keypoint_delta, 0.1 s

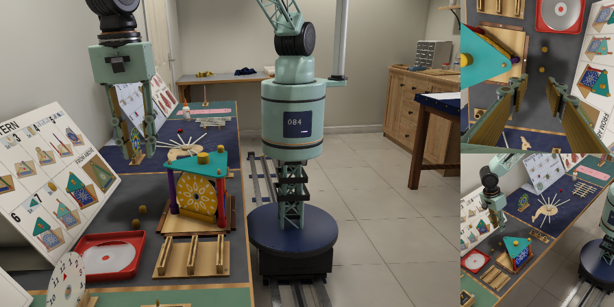R -235 251 762, 2 100 1, -100 2 0, 42. Camera 429, -2 34 94, 100 4 0

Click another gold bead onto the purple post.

R491555499495502497495499497
